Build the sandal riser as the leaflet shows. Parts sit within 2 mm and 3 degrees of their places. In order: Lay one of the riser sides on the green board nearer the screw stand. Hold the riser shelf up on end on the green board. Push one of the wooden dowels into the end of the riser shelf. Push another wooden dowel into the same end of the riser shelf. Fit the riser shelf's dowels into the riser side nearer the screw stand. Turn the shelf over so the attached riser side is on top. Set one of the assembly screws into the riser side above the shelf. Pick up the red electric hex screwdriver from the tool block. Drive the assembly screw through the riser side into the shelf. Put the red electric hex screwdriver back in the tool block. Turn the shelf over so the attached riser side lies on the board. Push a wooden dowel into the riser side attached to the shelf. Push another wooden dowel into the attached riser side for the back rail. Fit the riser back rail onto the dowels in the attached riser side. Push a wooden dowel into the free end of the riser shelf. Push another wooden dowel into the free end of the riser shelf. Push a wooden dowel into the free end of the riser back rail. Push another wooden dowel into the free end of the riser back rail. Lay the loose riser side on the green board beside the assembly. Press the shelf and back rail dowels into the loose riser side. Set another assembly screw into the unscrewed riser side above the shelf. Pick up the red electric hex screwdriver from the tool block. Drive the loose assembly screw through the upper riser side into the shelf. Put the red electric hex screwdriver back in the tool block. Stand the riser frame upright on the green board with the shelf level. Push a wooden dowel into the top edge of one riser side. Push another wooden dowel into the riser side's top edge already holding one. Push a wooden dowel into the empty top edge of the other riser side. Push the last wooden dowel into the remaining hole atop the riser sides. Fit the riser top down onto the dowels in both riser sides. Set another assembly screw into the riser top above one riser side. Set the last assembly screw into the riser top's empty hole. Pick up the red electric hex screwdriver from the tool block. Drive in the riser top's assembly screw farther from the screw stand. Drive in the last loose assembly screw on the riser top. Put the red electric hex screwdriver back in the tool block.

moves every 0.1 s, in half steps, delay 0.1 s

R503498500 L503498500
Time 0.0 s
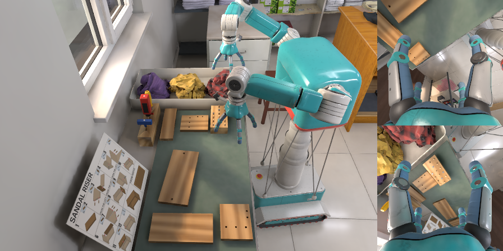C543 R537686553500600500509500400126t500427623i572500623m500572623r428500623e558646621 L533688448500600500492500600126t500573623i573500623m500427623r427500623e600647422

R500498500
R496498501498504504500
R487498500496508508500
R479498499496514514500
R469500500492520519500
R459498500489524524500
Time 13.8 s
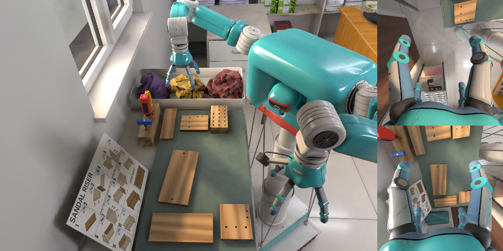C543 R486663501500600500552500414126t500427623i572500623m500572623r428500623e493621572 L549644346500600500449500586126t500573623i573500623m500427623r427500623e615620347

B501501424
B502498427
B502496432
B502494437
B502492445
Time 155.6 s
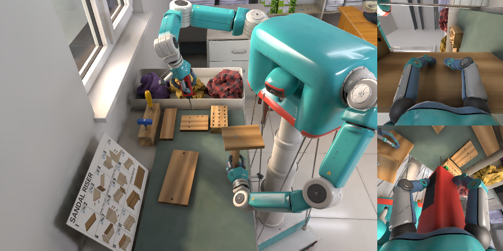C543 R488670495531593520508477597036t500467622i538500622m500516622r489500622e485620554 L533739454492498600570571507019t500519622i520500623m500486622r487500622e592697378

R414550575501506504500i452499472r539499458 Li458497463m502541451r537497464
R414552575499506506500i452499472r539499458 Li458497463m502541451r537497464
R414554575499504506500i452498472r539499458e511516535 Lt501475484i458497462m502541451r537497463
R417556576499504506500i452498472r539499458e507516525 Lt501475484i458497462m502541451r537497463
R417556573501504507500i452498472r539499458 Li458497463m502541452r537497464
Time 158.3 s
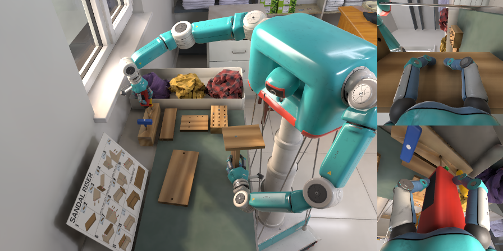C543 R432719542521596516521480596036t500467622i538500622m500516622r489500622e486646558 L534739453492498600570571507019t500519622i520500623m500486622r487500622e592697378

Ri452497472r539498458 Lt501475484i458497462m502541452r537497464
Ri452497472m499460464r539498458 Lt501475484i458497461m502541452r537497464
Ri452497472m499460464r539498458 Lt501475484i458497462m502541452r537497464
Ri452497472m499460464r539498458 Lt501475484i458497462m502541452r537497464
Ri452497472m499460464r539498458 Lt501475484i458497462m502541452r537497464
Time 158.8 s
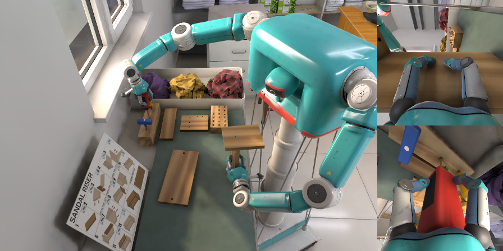C543 R433722542522596516520480596036t500467622i538500622m500516622r489500622e486648557 L533739453492498600570571507019t500519622i520500623m500486622r487500622e592697378

R501500502i452497472m499460464r539498458 Lt501475484i458497462m502541452r537497464
R503506500i452497472m499460464r539498458 Lt501475484i458497462m502541452r537497464
R503518500i452497472m499460464r539498458 Lt501475484i458497462m502541452r537497464
R501530502i452497472m499460464r539498458 Lt501475484i458497462m502541452r537497464
R501536502i452497472m499460464r539498458 Lt501475484i458497462m502541452r537497464
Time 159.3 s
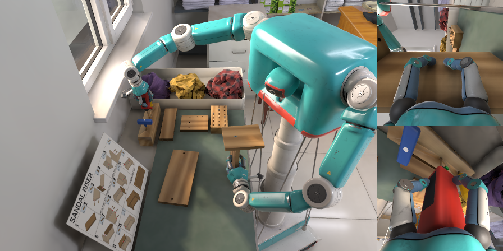C543 R433724542522596516520480596036t500467622i538500622m500516622r489500622e486649556 L533739454492498600570571507019t500519622i520500623m500486622r487500622e592697378

R503538500502500499500i452497472m499460464r539498458 Lt501475484i458497462m502541452r537497464
R503532500i452497473m499460465r539498458 Lt501475484i458497462m502541452r537497464
R503522500i452497473m499461465r539498458 Lt501475484i458497462m502541452r537497464
R503514500t500535481i452497473m499461465r539498458 Lt501475484i458497462m502541452r537497464
R503508500i452497472m499461465r539498458 Lt501475484i458497462m502541452r537497464
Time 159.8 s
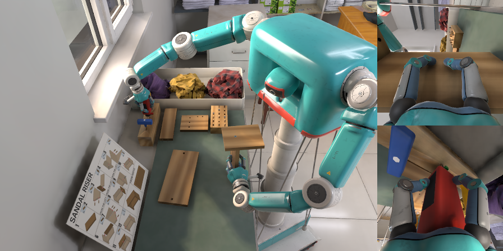C543 R432734542522596516521480596036t500467622i538500622m500516622r489500622e487656550 L533739453492498600570571507019t500519622i520500623m500486622r487500622e592697378

R503506500i452497473m499460465r539498458 Li458497462m502541453r537497464
Ri452497473m499460465r539498458 Li458497462m502541453r537497464
Ri452497473m499460465r539498458 Lt501475484i458497462m502541453r537497464
Ri452497473m499460465r540498458 Lt501475484i458497462m502541453r537497464
Ri452497472m499461465r540498457 Lt501475484i458497462m502541453r537497464
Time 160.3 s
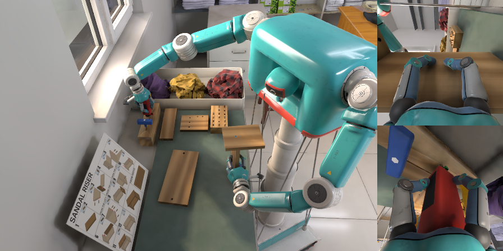C543 R432734542521596515521480596036t500467622i538500622m500516622r489500622e487656549 L533739453492498600570571507019t500519622i520500623m500486622r487500622e592697378

Ri452496472m499461465r540498457 Lt501475484i458497462m502541453r537497464
R503508500t500523491i468498488m499472482r529498478 Lt501475484i458497462m502541453r537497464
R503506500t500504499i494499499m500494498r506499497 Lt501475484i458497462m502541453r537497464
R502504499t500499500i501500500m500501500r499500500 Lt501475484i458497462m502541453r537497464
R502500499500500500500t500498500i502500500m500502500r498500500 Lt501475484i458497462m502541453r537497464
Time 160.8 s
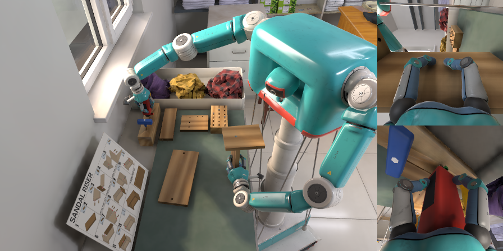C543 R432734542521596515521480596037t500466622i539500622m500517622r488500623e487656549 L534739453492498600570571507019t500519622i520500623m500486622r487500622e592697378

R502500499t500497500i503500501m500503500r497500500 Lt501475484i458497462m502541453r537497464
R502500499t500494500i505500501m500508500r492500500 Lt501475484i458497462m502541453r537497464
Rt500489500i511500500m500523499r478500499 Lt501475484i458497462m502541453r537497464
R502498499t500493501i508500500m500526499r475500500 Lt501475484i458497462m502541453r537497464
R501494502t500498501m500517500 Lt501475484i458497462m502541453r537497464
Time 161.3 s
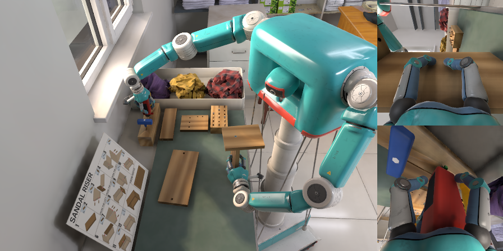C543 R432734542521597515521480596054t500459622i545500623m500526623r479500623e487656550 L533739453492498600570571507019t500519622i520500623m500486622r487500622e592697378

R501482502t500504500i500500499m500506500 Lt501475484i458497462m502541453r537497464
R500464500t500504500i497500500m500499501 Lt501475484i458497461m502541453r537497464
R500444500i495500500 Lt501475484i458497461m502541453r537497464
R502432499i493500500 Lt501475484i458497461m502541453r537497464
R500428500i493500500m500499500 Lt501475484i458497461m502541453r537497464
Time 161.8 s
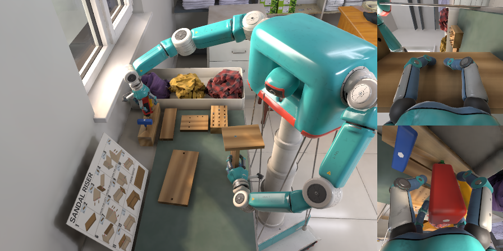C543 R432727542521596516521480596069t500459623i548500623m500542623r460500623e486651554 L533739453492498600570571507019t500519622i520500623m500486622r487500622e592697378

R500436500 Lt501475484i458497461m502541453r537497464
R502452499i496500500 Lt501475484i458497461m502541453r537497464
R502470499 Lt501475484i458497461m502541453r537497464
R500486500 Lt501475484i458497461m502541453r537497464
Lt501475484i458497461m502541453r537497464
